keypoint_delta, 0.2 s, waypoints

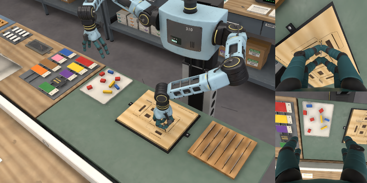R -307 829 1236, 0 100 0, 81 0 -58, 112, tips 19 -66 131, 19 66 131, -19 66 131, -19 -66 131. L 16 1054 893, -2 100 6, -95 0 -30, 0, tips 19 5 130, 19 -6 131, -19 -4 130, -19 5 130. Base. Camera 1124, -7 68 73, 99 10 0

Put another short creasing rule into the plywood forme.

R500500500501500500501500500 L441503541490499494480500510t500478487i500532476m500531476r500469477 B501499500
